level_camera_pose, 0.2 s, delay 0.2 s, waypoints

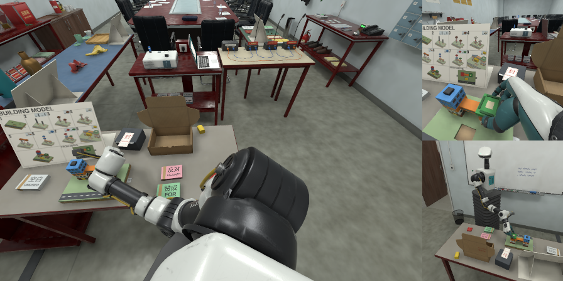R -483 611 410, -61 79 -5, -8 0 100, 31, tips 15 15 124, 14 77 125, 7 45 63, -10 43 56, -22 41 51. Base. Head -65 48. Camera 730, 0 74 67, 100 0 0
R379653353439579495492500600031t500500500i500500500m500500500r500500500l500500500 B500500500 E500500

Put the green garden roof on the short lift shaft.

R379657353439579496492500600016t501524495i504477495r500499501l501498502 B500500499
